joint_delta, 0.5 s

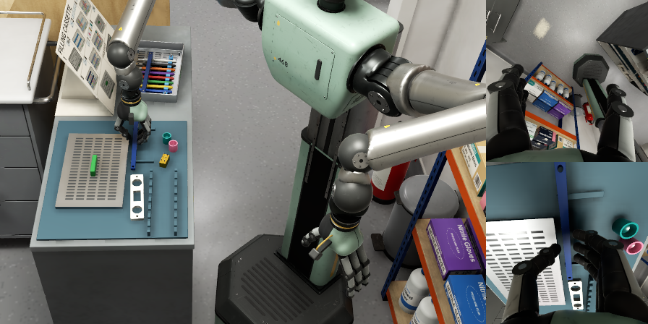R joints 55 80 -86 111 -62 -17 -24, 358 -432 55, 0 0 -100, -78 62 0, 19, tips 0 -19 145, 23 17 147, 0 18 147, -23 17 146. L joints -19 123 19 121 -70 25 -133, 421 398 351, 0 0 -100, 0 -100 0, 126, tips 0 76 145, 23 -74 147, 0 -74 147, -23 -74 147. Torso joints 915. Base. Camera 1143 795 1487, -50 -47 -73, -74 67 6

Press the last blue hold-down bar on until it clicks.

R506486458487538483494502t500499500i500501500m500501500r500501500 L498499500500501498500500 T501 B500500500
